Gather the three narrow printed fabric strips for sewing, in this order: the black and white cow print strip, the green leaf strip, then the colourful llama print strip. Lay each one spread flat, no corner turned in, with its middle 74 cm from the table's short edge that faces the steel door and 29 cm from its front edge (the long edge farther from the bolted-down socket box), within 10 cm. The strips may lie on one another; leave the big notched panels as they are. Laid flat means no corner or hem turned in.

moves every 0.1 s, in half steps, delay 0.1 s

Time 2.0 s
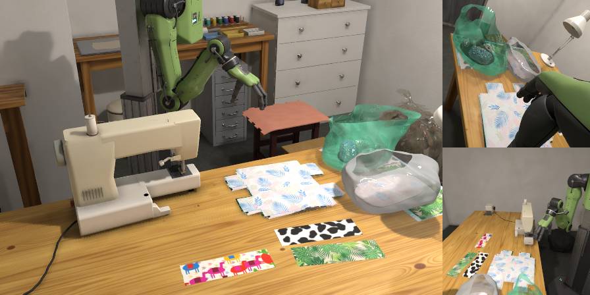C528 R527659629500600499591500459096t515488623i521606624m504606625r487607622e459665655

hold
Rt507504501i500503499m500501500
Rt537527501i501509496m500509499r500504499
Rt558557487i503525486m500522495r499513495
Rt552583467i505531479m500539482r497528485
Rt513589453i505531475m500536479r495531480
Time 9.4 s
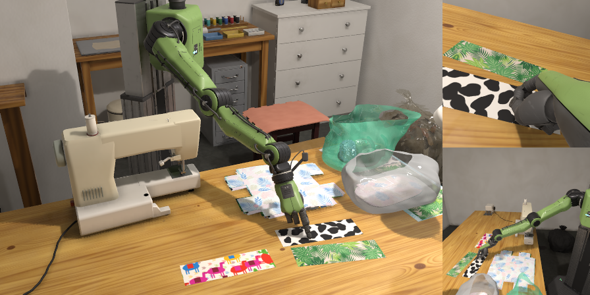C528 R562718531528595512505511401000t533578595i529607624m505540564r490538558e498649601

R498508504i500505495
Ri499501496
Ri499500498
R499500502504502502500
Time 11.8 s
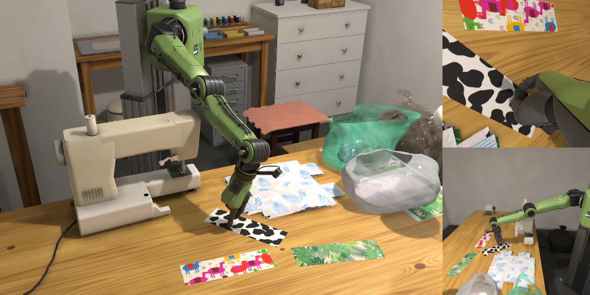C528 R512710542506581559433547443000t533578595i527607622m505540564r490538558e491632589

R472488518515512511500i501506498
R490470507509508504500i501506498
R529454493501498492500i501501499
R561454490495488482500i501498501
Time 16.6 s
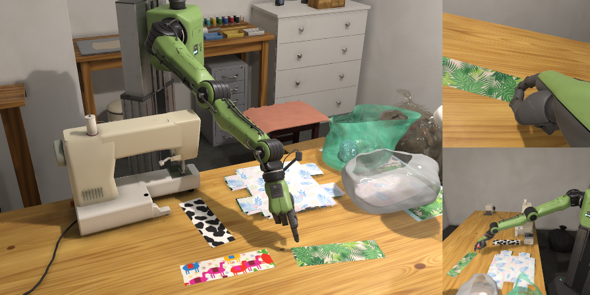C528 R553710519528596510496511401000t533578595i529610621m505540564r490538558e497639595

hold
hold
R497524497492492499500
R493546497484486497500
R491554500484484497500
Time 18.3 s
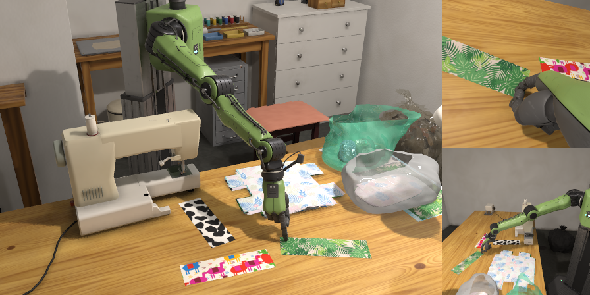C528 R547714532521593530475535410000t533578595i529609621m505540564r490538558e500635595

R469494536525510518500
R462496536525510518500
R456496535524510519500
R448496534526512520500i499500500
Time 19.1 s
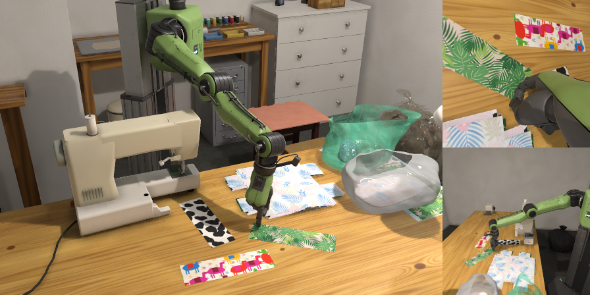C528 R531710543506584554454550426000t533578595i528607622m505540564r490538558e498632593

R488468503509506504500i500503499
R506460472494502493500i501502499
R514466445480498485500
R515484432471496481500i501500500
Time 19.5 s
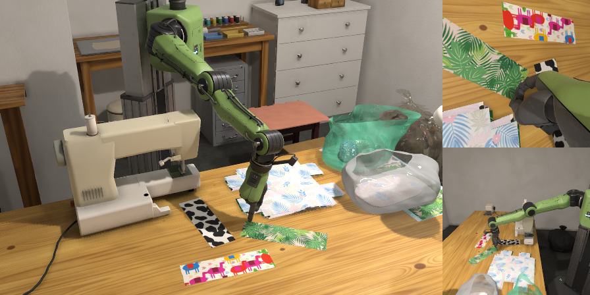C528 R529705541507584554452551428000t533578595i528610621m505540564r490538558e497629591

R513502431469494482500
R511514435468494484500
R510514437468494484500
R506512437467496485500
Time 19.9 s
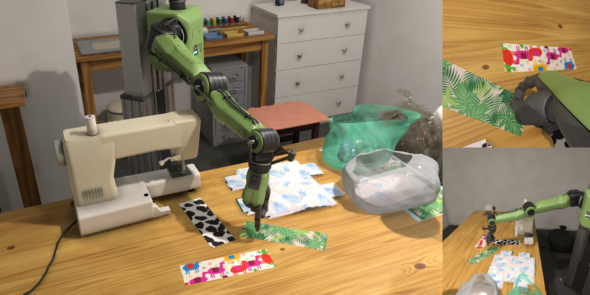C528 R532705527516592536461540417000t533578595i529610621m505540564r490538558e494632590

R501506439469496486500
R499504458480498491500
hold
R501502498498500499500
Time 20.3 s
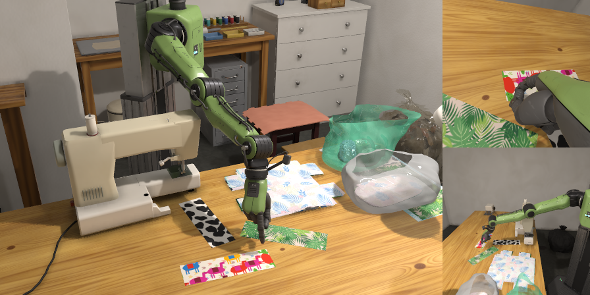C528 R533707516523595521466528410000t533578595i529610621m505540564r490538558e491635590

R502500501
R502504501498500499500
R504524500496506494500
R504544500492512488500
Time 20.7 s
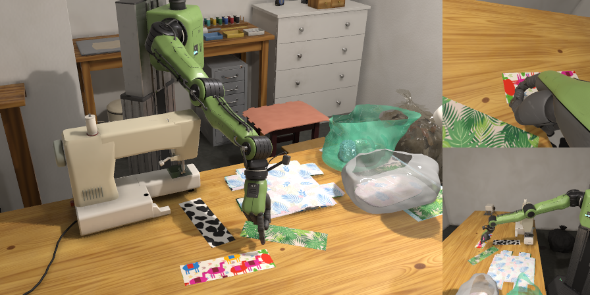C528 R533707516524595520466527410000t533578595i529610621m505540564r490538558e492635590

R505548502494518484500
R503538503496520485500
R489518504501522492500
R473502506511524500500
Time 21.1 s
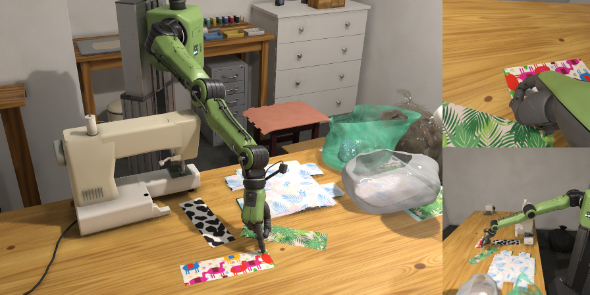C528 R534715515535593512458528414000t533578595i529610622m505540564r490538558e492636591

R460498511519524506500
R456496516521522512500
R454496521522516514500i497500500
R457494523522508514500
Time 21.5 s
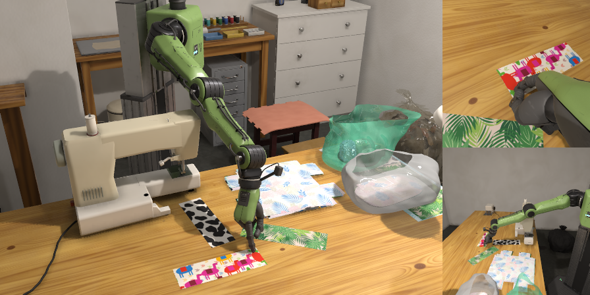C528 R527714517533593517444534425000t533578595i531610621m505540564r490538558e491635589

R470480518519502511500
R491464509513496506500i497500500
R531458503503484499500i499500500
R564466504492472492500i501500500
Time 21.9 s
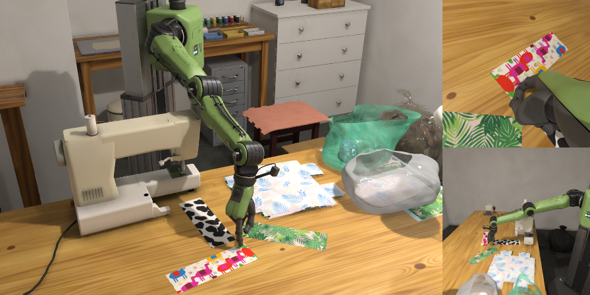C528 R523709520528592526441538428000t533578595i527610621m505540564r490538558e491631588

R581482510488464493500
R580492511485464494500
R576502516485464494500
R572508516485466494500
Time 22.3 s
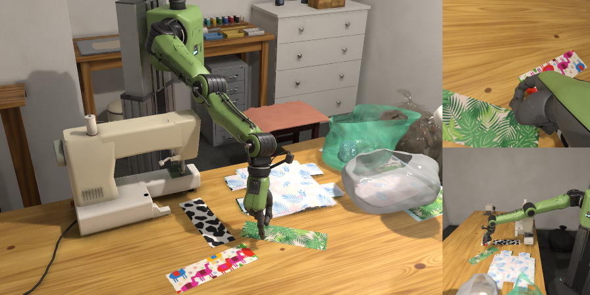C528 R540706522526593525465533412000t533578595i529610621m505540564r490538558e495633592

R571510518484466493500
R570512520482466492500
R567512521481468494500
R565512522481468494500
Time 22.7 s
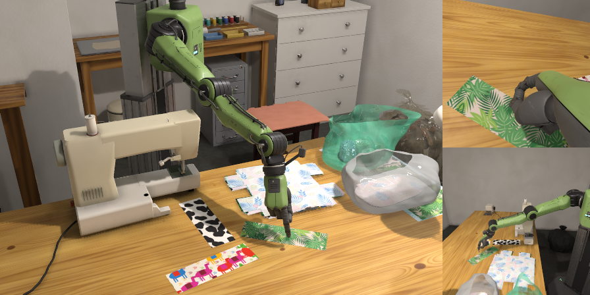C528 R553708525525595520486524404000t533578595i529610621m505540564r490538558e499639596

R558514521479468493500
R551514518477470492500
R541512512476470494500
R530508502476474494500
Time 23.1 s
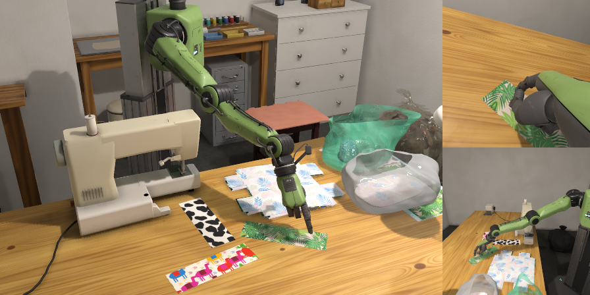C528 R564711529525596511509509401000t533578595i529610621m505540564r490538558e499647601

R518502499485484495500
hold
hold
R500500500500500500500
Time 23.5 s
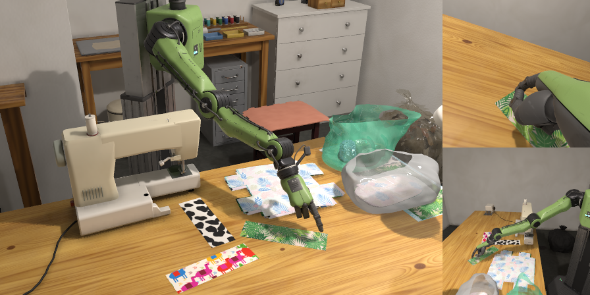C528 R567712529526596505519500402000t533578595i529610621m505540564r490538558e498650602

R500504500498498499500
R496524498493494497500
R494546499489490495500
R491554500489490495500
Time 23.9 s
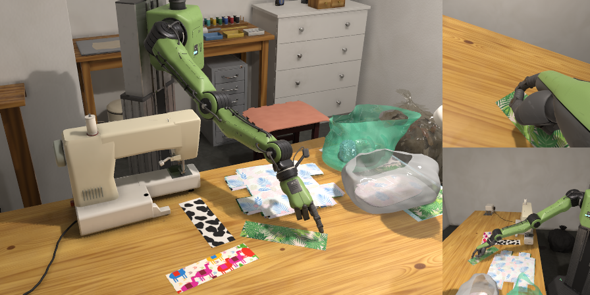C528 R566718528528596501523494403000t533578595i529610621m505540564r490538558e497651602

R492540499492494494500
R485520495498500499500
R478502490507508503500
R470494489516518507500
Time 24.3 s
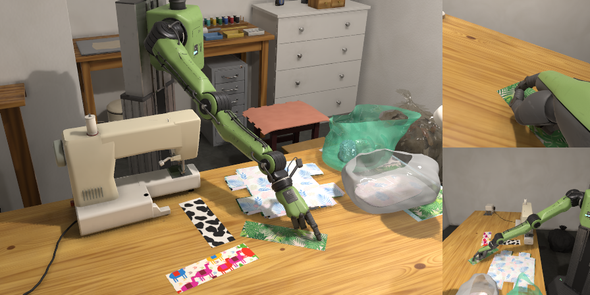C528 R564721527529596500523493403000t533578595i530611621m505540564r490538558e498650602

R466490487521524507500
R464490488522526505500i498498501
R461490489523528503500
R463492490521528503500i498497501
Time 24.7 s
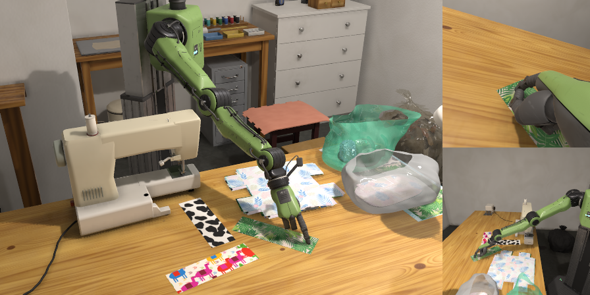C528 R557719525527596509505508400000t533578595i530611621m505540564r490538558e498644598

R463494490516526503500
R465496491514524502500i498497501
R470498493513522499500
R481500498509514500500i497499501
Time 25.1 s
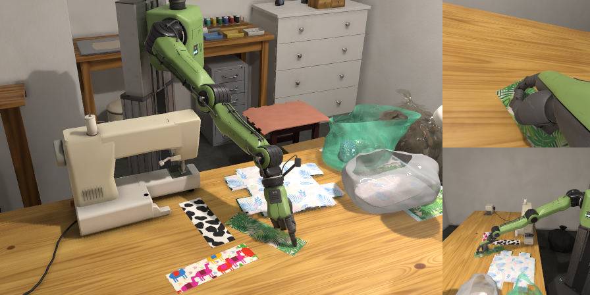C528 R551717523529595513488517402000t533578595i530609621m505540564r490538558e497641596

hold
Ri497500500
hold
R495504502502502501500
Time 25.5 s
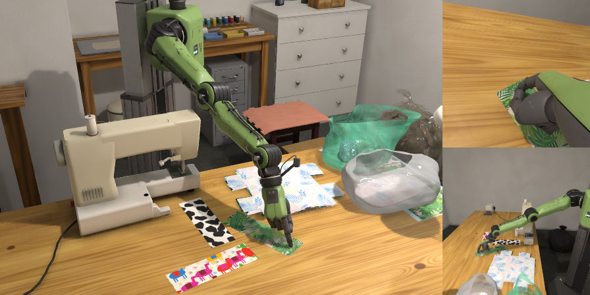C528 R550717523529595514486518403000t533578595i528609622m505540564r490538558e497640596

R485502500505504504500i498500500
R475502498507508505500
R465500495510510507500
R460498497514512508500i499500500
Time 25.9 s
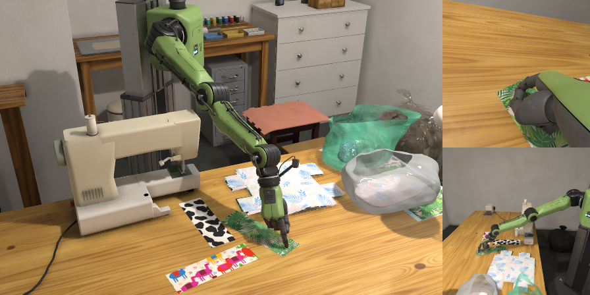C528 R544716522527595516480522404000t533578595i528609621m505540564r490538558e496639595

R459496504517514512500
R459496508519514513500i499501500
R460494515522514514500
R462494522525512513500
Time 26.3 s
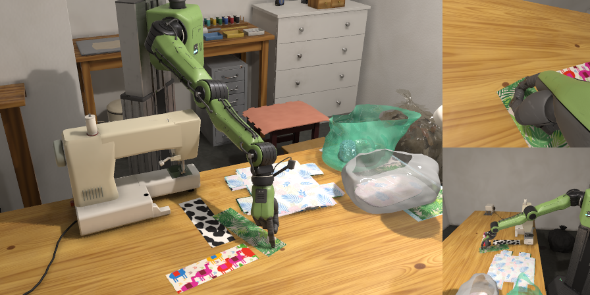C528 R537714523522594525469531410000t533578595i529611621m505540564r490538558e495637592

R466494528525510513500
R468496532522510514500i498498501
R473498532520508513500i498497501
R478498530517506510500
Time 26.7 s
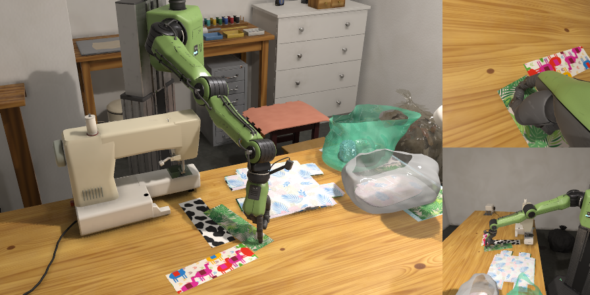C528 R532713528516592535461538416000t533578595i529612621m505540564r490538558e495634591

R484502521513504506500
R492504514i498497501
hold
hold
R488502521511502505500
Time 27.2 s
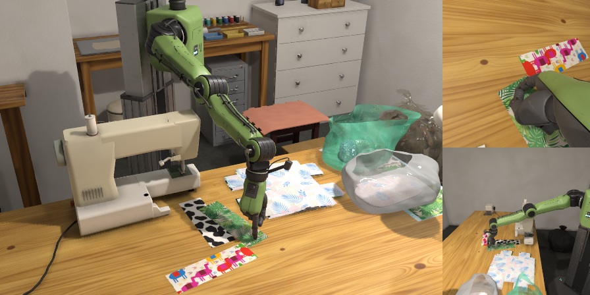C528 R530712530515591538459541419000t533578595i528610621m505540564r490538558e495633591

R481500533517504510500
R470498539522506514500
R463500538523508517500
R457500538523508517500
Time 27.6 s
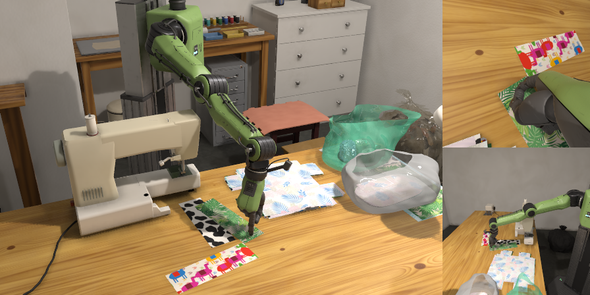C528 R526711535510588547453546424000t533578595i528608622m505540564r490538558e494633591

R456500535521508516500i499501500
R458502532520506513500i500502500
R462498527519506513500
R477484516516506509500i501503499
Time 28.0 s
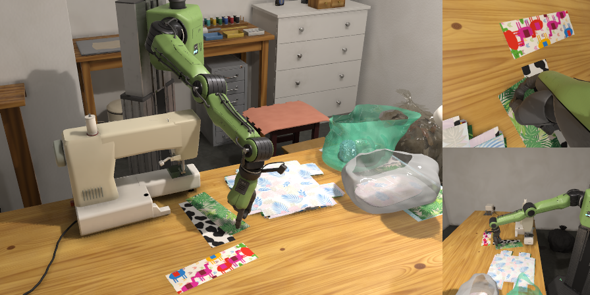C528 R517710542504581558444550434000t533578595i527608622m505540564r490538558e493631590

R493468501509506504500
R507460470495502491500i501501499
R511466446481500483500
R513486436471498481500
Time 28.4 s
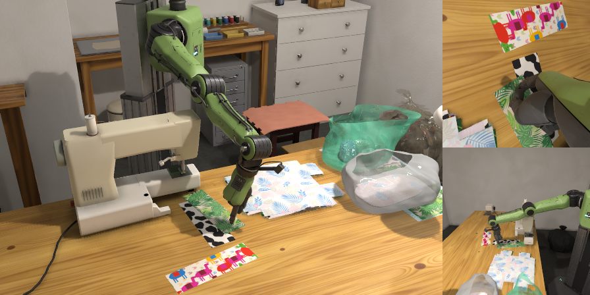C528 R517704537508582556444551434000t533578595i528610621m505540564r490538558e492629588

R512502433469498482500
R512508433469496482500
R510504439471496483500
R506502461479498488500
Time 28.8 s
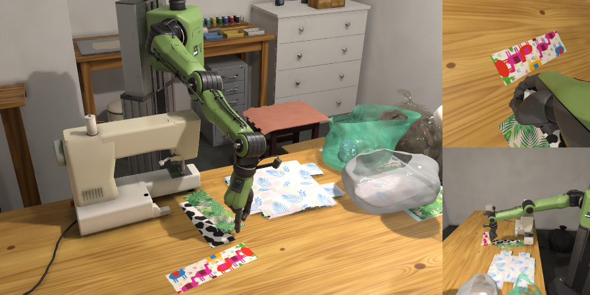C528 R520705523518591539452542423000t533578595i529610621m505540564r490538558e490628586

hold
hold
R502502501
R501504498
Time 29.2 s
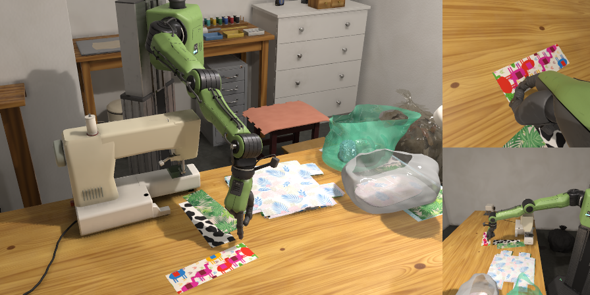C528 R520705521519592535453540421000t533578595i529610621m505540564r490538558e489627586

R501522503497500501500
R502542505495502502500
R502546505493502501500
R507538503494502499500
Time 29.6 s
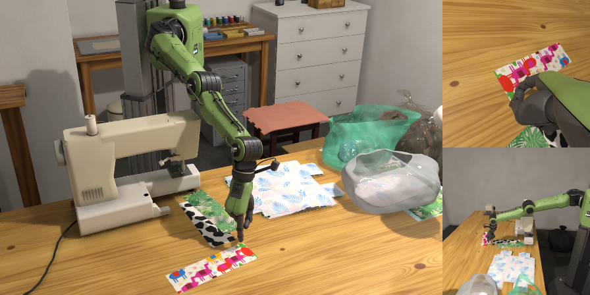C528 R520710521519593532452537421000t533578595i529610621m505540564r490538558e490631588

R525522509495498496500
R545510518498494495500
R560508527501488494500
R570508531501482494500
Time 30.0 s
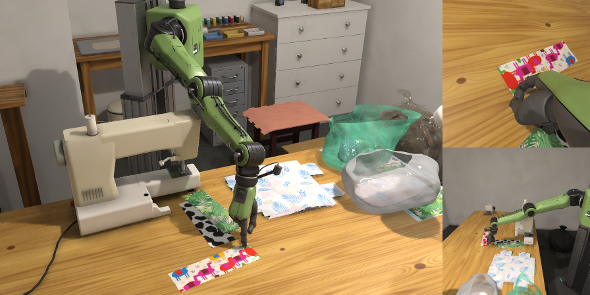C528 R526713523521593529454535418000t533578595i528612620m505540564r490538558e492635590

R574508535499478493500i501496502
R577508538497476492500i502495502
R578510537496474489500
R577512534492472488500i501494502
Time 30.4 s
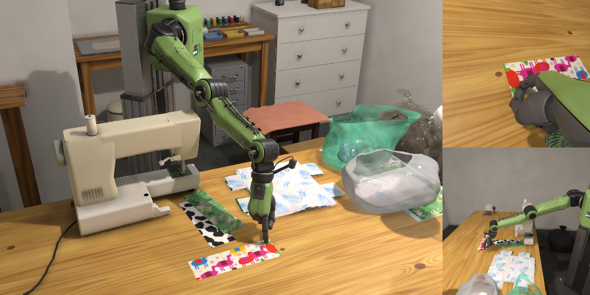C528 R541714528521594528469534411000t533578595i529612620m505540564r490538558e497637594

R566512529491476490500
R551512523492480492500i500495502
R540512518493482495500
R537512514493482495500
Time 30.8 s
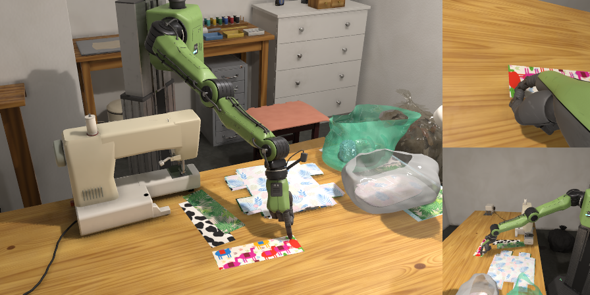C528 R554715532523594524486527405000t533578595i530609621m505540564r490538558e500639598

R536512514493482495500
R534512513492482494500i499497501
R530514511491482496500
R526514509491482496500i499498501
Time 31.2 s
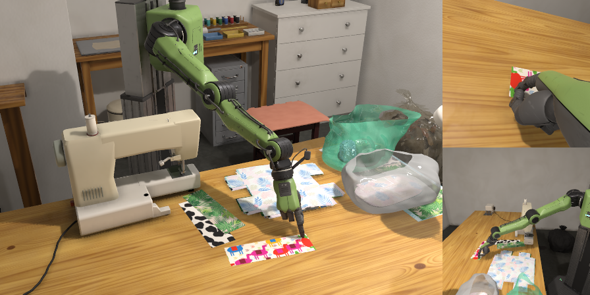C528 R560716533525595520498521402000t533578595i529609622m505540564r490538558e501642600

R525514509489482495500
R525516509488482497500
R525516509486482496500
R523516508486482496500i500499501
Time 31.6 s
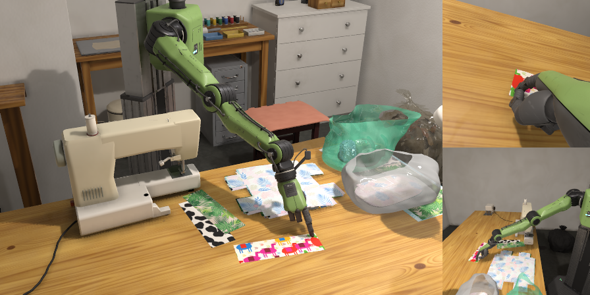C528 R565718534526596512511510401000t533578595i529609622m505540564r490538558e500648602

R521516507486482496500
R519516506486482496500i500499500
R519516506486484496500i500499500
R516512507486484496500i500499500
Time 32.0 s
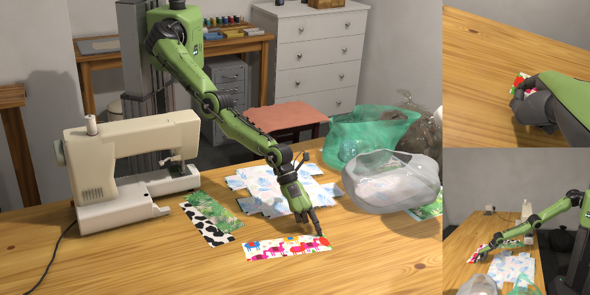C528 R569720534528596505523498403000t533578595i529610621m505540564r490538558e499652604

R512494503487486499500i499498501
R509472495491492500500i499497501
R511444485500504500500i499498500
R511430481513514499500i500501499
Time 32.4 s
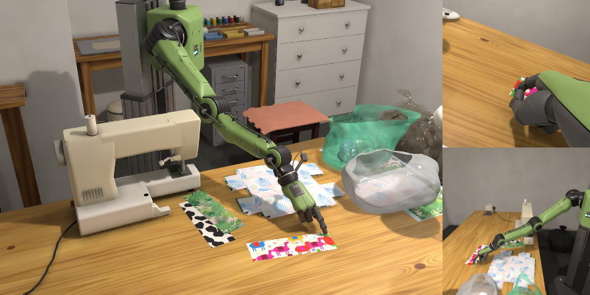C528 R571717533528596500529492405000t533578595i528608622m505540564r490538558e497655605

R496446479519522502500
R476474481523526503500
R458498481522526505500
R453502482520528504500
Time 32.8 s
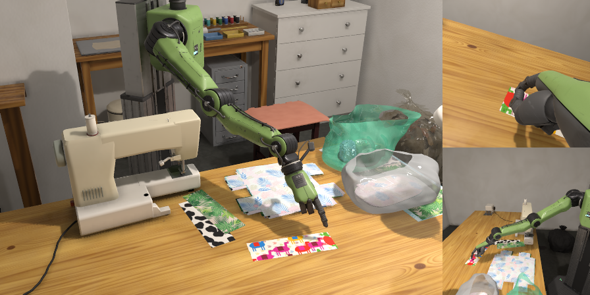C528 R569708529528596509513505401000t533578595i528609621m505540564r490538558e500645601

R448508484518528504500
R446508483516530503500
R440502471514530504500
R439492464508528501500
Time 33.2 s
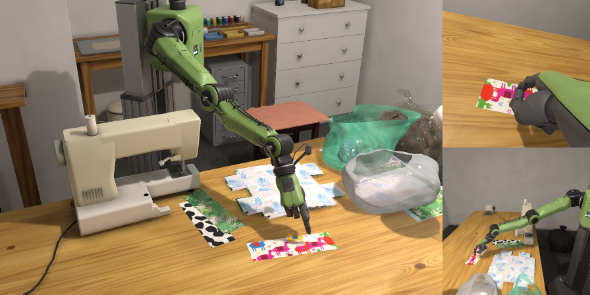C528 R557710525529595515490519402000t533578595i528609621m505540564r490538558e498641597

R458488471504518500500
R483496490502508501500
hold
hold
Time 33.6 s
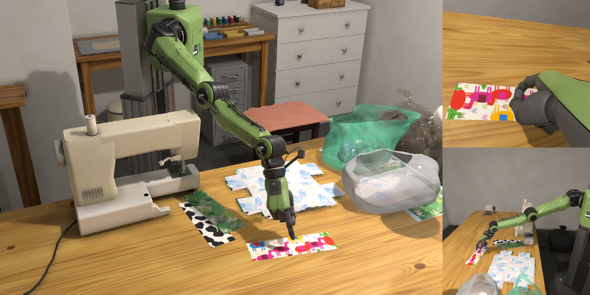C528 R551708521529594514481521404000t533578595i528610621m505540564r490538558e496641595

R489526491494494499500
R475550482488488497500
R475556487486486498500
R488538497490488498500
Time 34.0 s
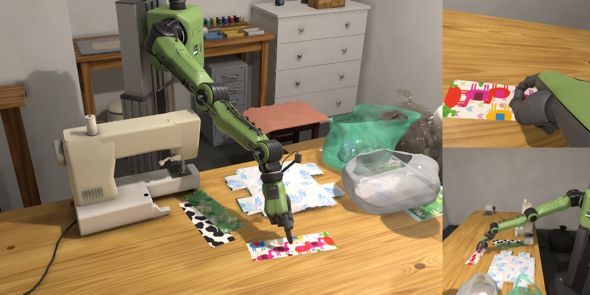C528 R548715519530595511487516402000t533578595i528610621m505540564r490538558e496639594

R494518513501496503500
R497500523513504506500
R495494531520510509500
R494492533524512511500
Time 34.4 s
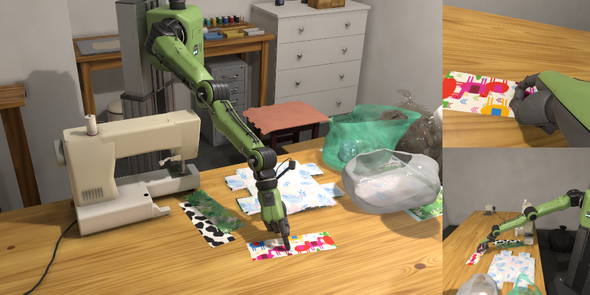C528 R547717521528595513488517402000t533578595i530612620m505540564r490538558e497637594

R493492536523512512500i499497502
R494492539523512512500i498496502
R491494540523512512500
R487494540523512512500i497494502
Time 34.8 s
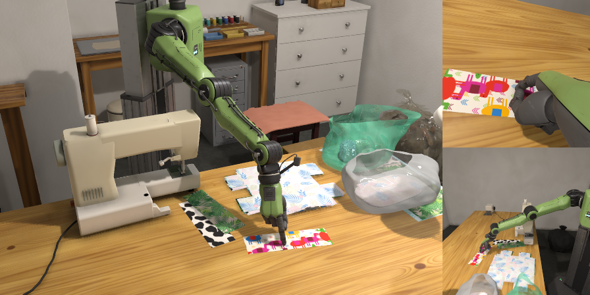C528 R546715528523594525479530407000t533578595i530613620m505540564r490538558e498636595

R484496541523510512500
R483496538523508512500i497495502
R487500529516506509500i497495502
Ri497496502
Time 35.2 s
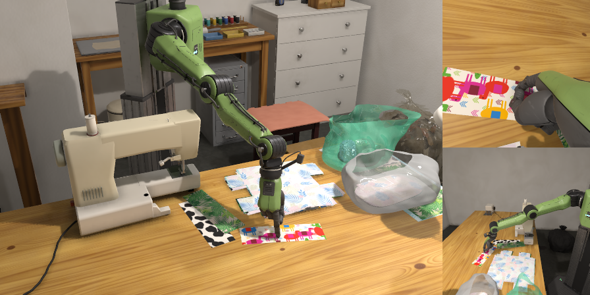C528 R544713534518592535470539413000t533578595i529609621m505540564r490538558e499633595

hold
hold
R501506513i498498501
R508506517504498500500
